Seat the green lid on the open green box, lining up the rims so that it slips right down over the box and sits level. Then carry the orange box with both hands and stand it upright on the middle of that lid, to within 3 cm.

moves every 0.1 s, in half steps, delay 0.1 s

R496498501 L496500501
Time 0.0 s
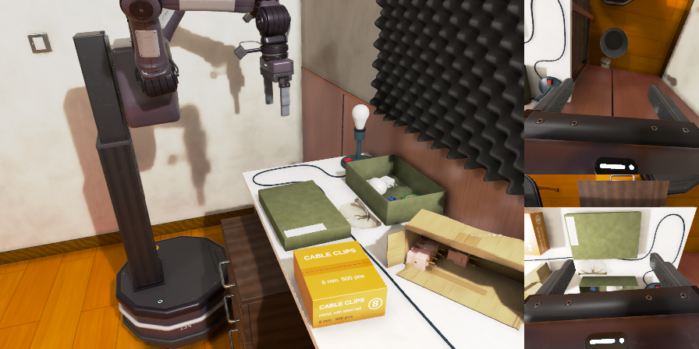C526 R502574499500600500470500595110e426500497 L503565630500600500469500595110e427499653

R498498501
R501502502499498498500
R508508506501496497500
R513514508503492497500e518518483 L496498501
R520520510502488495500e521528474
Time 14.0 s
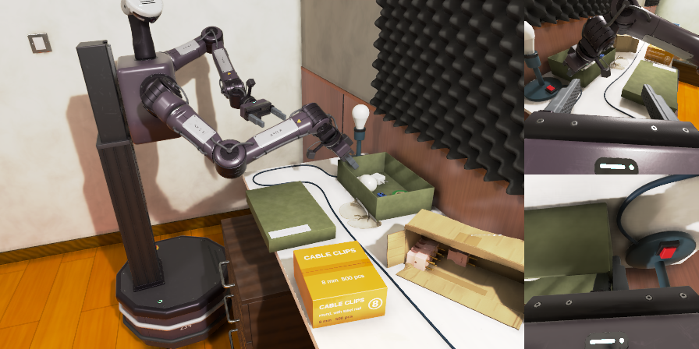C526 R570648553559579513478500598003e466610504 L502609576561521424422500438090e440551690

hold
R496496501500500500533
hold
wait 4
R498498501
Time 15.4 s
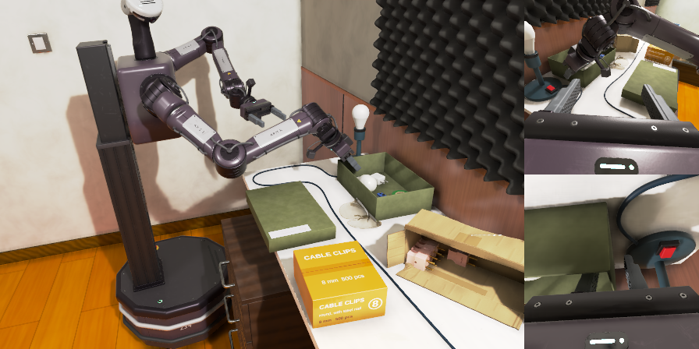C526 R570647553559579514478500598036e466610504 L502609576561521424422500438090e440551690

Re495532527
Re495532527
Re496522520
R497494499
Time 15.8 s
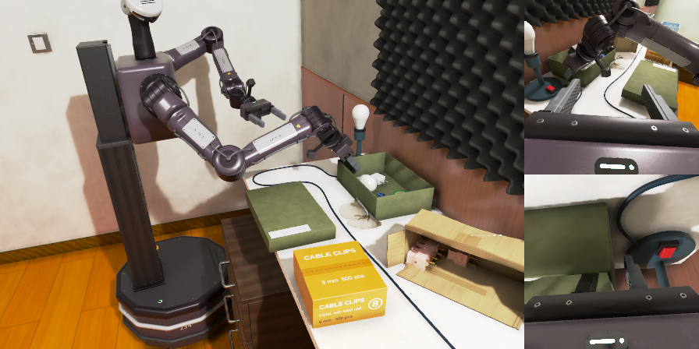C526 R570647553559579514478500598036e465617509 L502609576561521424422500438090e440551690

R492484501
R489466498
R480448496499500498500
R475436494
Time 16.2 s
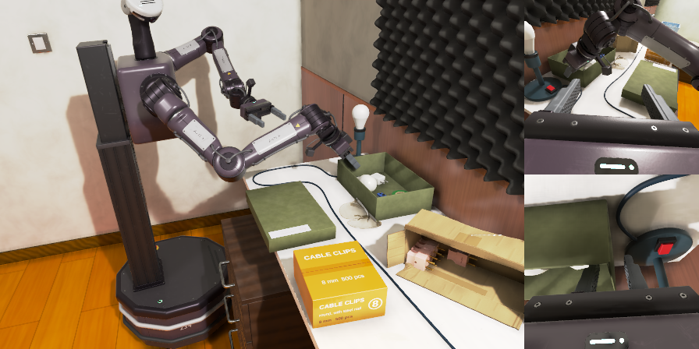C526 R568643553560579514478500598036e465617510 L502609576561521424422500438090e440551690

R469434485494496496500e508480487
R463440473487490492500e495478468
R452456453475480483500
R443468433464470476500
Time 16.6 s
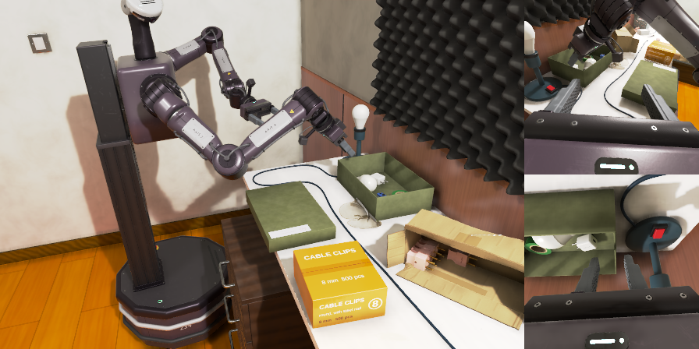C526 R562631549562577512475506597036e465614506 L502609576561521424422500438090e440551690

R442478429460468476500
R447480440462470477500e413488426
R452484447464470476500e408514455 L499498503
R451484445464470476500e399546484
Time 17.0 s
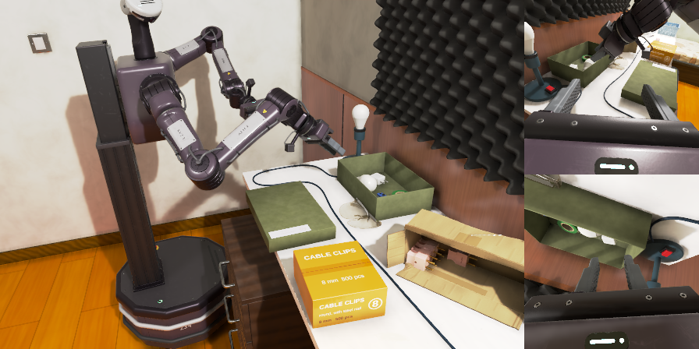C526 R549625534575566507456541580036e442612486 L502609576561521424422500438090e440551690

R447484438464470474500e388570511
R442482429459468472500e378570525
R437480420454466470500e370552528
R434478419453464468500
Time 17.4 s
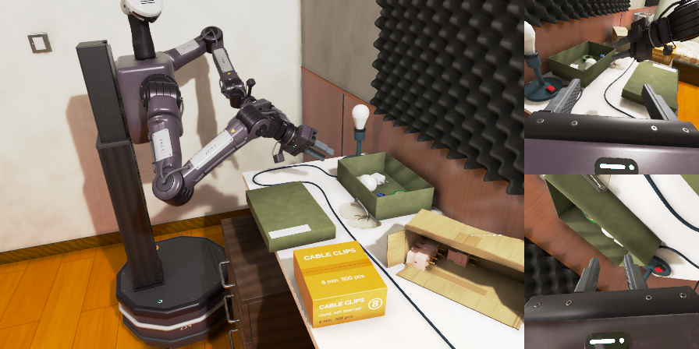C526 R539622522583555509451566556036e423623488 L502609576561521424422500438090e440551690

R432476420451462468500
R430480425453464468500
R427486434457468468500
R420498452468476469500
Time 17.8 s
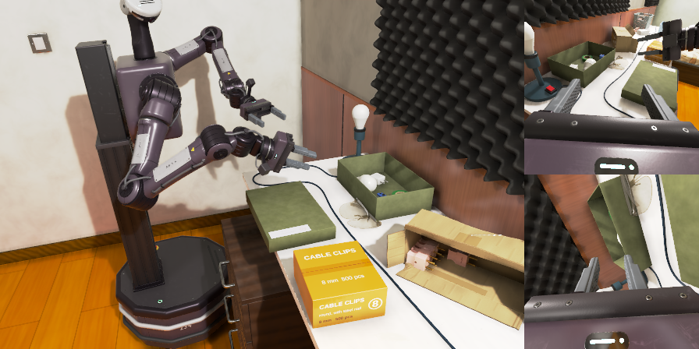C526 R522617502592536518462592510036e391628498 L502609576561521424422500438090e440551690

R410514472481484470500
R401528488494492470500
R396536500503496472500
R398542506506498475500
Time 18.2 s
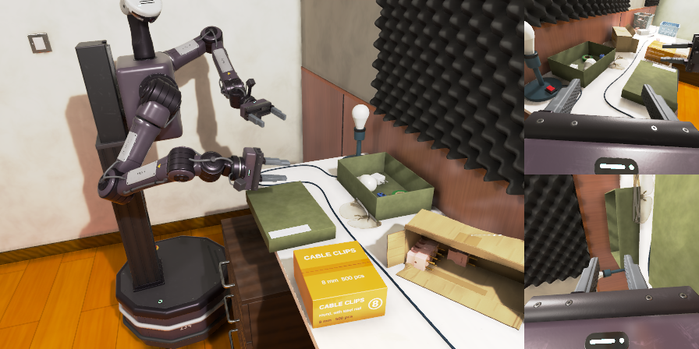C526 R502621497596517524483598496036e371630519 L502609576561521424422500438090e440551690

R402544504507500477500
R413546500504500482500
R432546498504500488500
R454538497
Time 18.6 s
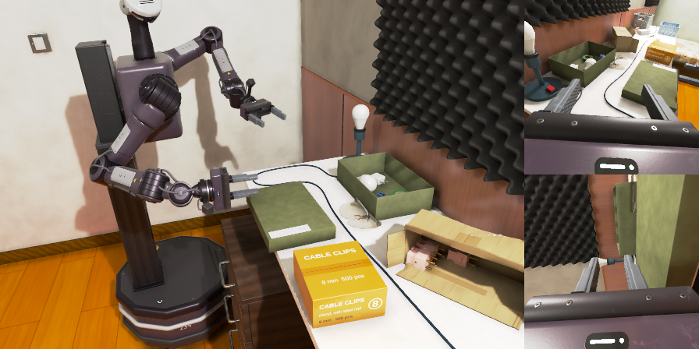C526 R482631497597501524499600499036e361626536 L502609576561521424422500438090e440551689

R472526497
R485514499500498500500
R494506500
hold
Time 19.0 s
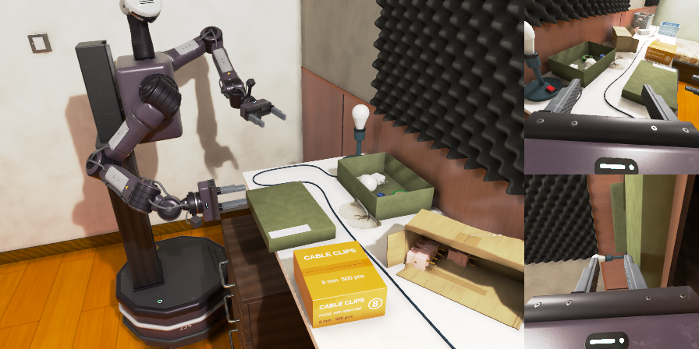C526 R477636496597500524500600500036e359625537 L502609576561521424422500438090e440551689

hold
hold
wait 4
R501506502500500500520
R501512502
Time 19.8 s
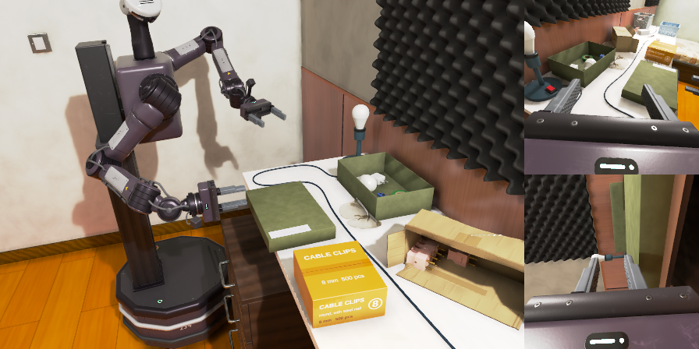C526 R477637496597500524500600500036e360625537 L502609576561521424422500438090e440551689

R501520502
R501526504
R503528503
R503526503
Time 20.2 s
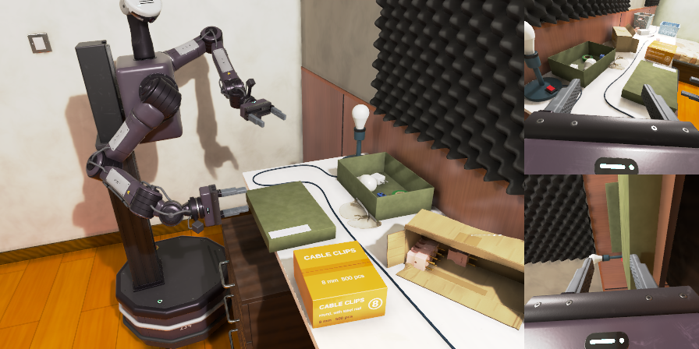C526 R477642496597500524500600501056e360626536 L502609576561521424422500438090e440551689

R506518504e511510502
R508510504
R510504505
R513500506
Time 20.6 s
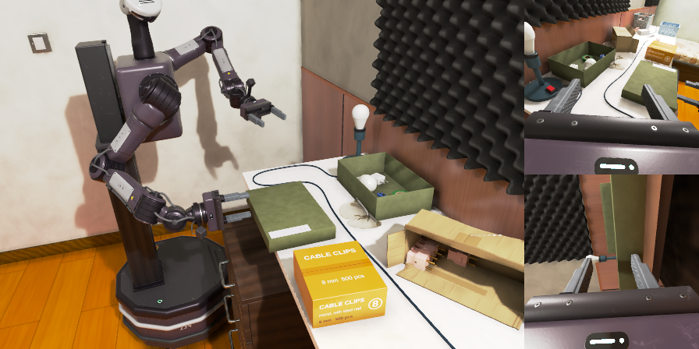C526 R479646497597500524500600501056e363627536 L502609576561521424422500438090e440551689

R510498505
R505498502
R503498501
hold
